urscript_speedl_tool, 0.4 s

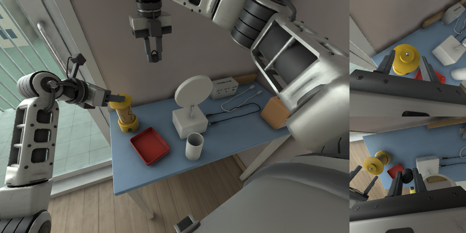R -69 223 479, 0 100 0, 91 0 41, 24. L -213 324 397, 37 65 66, 87 -1 -49, 57. Base. Head -30 47. Camera 516, 0 74 68, 100 0 0

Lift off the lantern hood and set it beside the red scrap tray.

speedl(in_tool([0.000, 0.000, 0.000, 0.00, 0.00, 0.00]), a=5) # right
rq_move(255) # right
speedl(in_tool([0.000, -0.001, 0.049, 0.01, -0.01, 0.01]), a=5) # left
rq_move(122) # left
set_base([0.000, 0.000, 0.000])
set_head([0.00, 0.00])
